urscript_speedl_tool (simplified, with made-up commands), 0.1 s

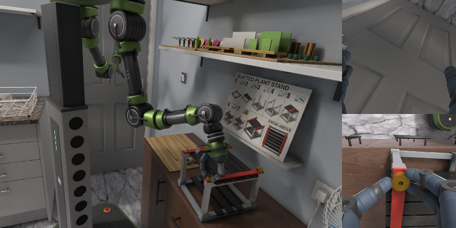R 185 461 688, -4 100 8, -49 -9 87, 17, tips 0 -17 144, 12 17 146, -12 17 146. L -469 360 1946, 1 88 48, -74 33 -59, 126, tips 0 75 145, 12 -74 147, -12 -74 147. Base. Camera 1471, 3 32 95, 100 -8 0

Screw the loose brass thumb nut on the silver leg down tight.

right: speedl(in_tool([0.000, 0.000, 0.000, 0.03, -0.17, 2.16]), a=5)
right: rq_move(251)
right: set_thumb([0.000, 0.000, 0.000])
right: set_index([0.000, 0.000, 0.000])
right: set_middle([0.000, 0.000, 0.000])
left: speedl(in_tool([0.000, 0.000, 0.000, 0.00, 0.00, 0.00]), a=5)
left: rq_move(0)
left: set_thumb([0.000, 0.000, 0.000])
left: set_index([0.000, 0.000, 0.000])
left: set_middle([0.000, 0.000, 0.000])
set_base([0.000, 0.000, 0.00])
